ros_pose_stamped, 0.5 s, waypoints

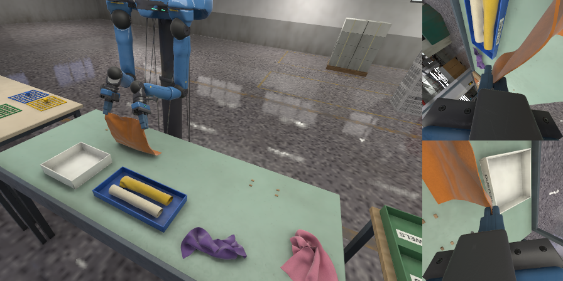R 490 -17 239, 55 6 -83, 84 -2 55, 2. L 491 250 236, 51 55 -66, -81 6 -58, 6. Base. Camera 1186 912 824, -75 -31 -58, -43 90 8
right_pose: {position: {x: 0.4903, y: -0.0167, z: 0.2391}, orientation: {x: 0.678, y: 0.676, z: 0.225, w: 0.179}}
right_gripper: {position: 0.0019}
left_pose: {position: {x: 0.4906, y: 0.2497, z: 0.2357}, orientation: {x: -0.686, y: 0.598, z: -0.012, w: 0.414}}
left_gripper: {position: 0.0059}
base: {forward: 0.0000, left: 0.0000, turn_left: 0.000}

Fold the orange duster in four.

right_pose: {position: {x: 0.5310, y: -0.0170, z: 0.2134}, orientation: {x: 0.682, y: 0.678, z: 0.217, w: 0.168}}
right_gripper: {position: 0.0003}
left_pose: {position: {x: 0.5309, y: 0.2494, z: 0.2106}, orientation: {x: -0.690, y: 0.600, z: -0.001, w: 0.405}}
left_gripper: {position: 0.0000}
base: {forward: -0.0002, left: 0.0000, turn_left: 0.000}
